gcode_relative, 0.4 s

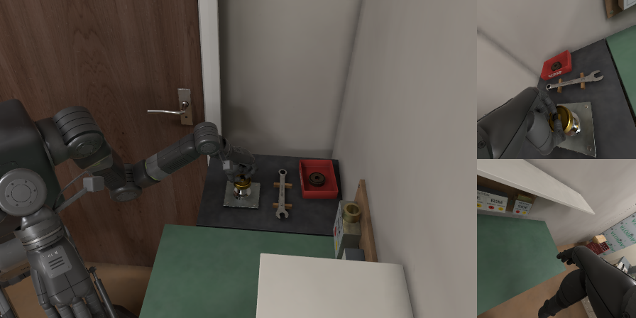R 427 82 378, 0 0 -100, 100 0 0, 96, tips 15 -12 123, 21 106 124, 4 106 125, -13 107 122, -28 104 102. L 91 644 74, 0 0 -100, -17 -99 0, 5, tips 18 -33 105, 18 -60 107, 7 -44 68, -10 -40 61, -21 -40 55. Base. Camera 884 71 1059, -60 42 -68, 57 82 0

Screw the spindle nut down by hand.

T1 G91 G1 X-0.4 Y0.1 Z0.1
T2 G91 G1 X1.3 Y0.9 Z-0.2 A0.1 B-0.3 C-47.3 S0.0
T2 M100 (thumb) 0.3 -0.3 1.0
T2 M100 (index) 0.5 1.4 0.1
T2 M100 (middle) 0.0 -0.1 -2.9
T2 M100 (ring) 0.1 -0.9 -2.3
T2 M100 (little) -0.3 -0.8 -1.1
